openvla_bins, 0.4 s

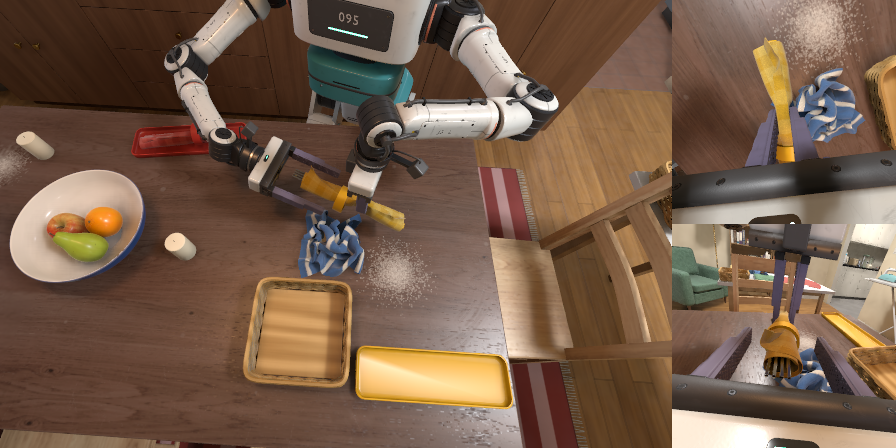R -21 -78 721, 92 40 4, -35 85 -40, 95. L 63 -48 718, -1 43 90, -36 84 -40, 18. Base. Camera 754, 2 -43 -90

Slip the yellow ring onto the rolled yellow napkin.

99 116 126 128 128 128 190 140 133 126 128 128 128 25 128 128 128
